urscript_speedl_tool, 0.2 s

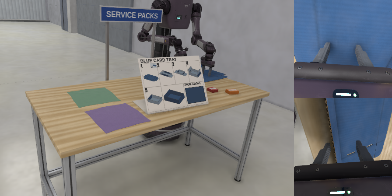R 347 470 1977, 30 87 -39, 52 -50 -69, 60. L 543 515 1933, 0 100 1, -60 0 80, 60. Base. Camera 533, 2 37 93, 100 -7 0

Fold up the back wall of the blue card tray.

speedl(in_tool([0.001, -0.002, -0.003, 0.00, 0.00, 0.00]), a=5) # right
rq_move(115) # right
speedl(in_tool([0.000, 0.000, 0.035, 0.00, 0.00, 0.00]), a=5) # left
rq_move(116) # left
set_base([0.000, 0.000, 0.00])
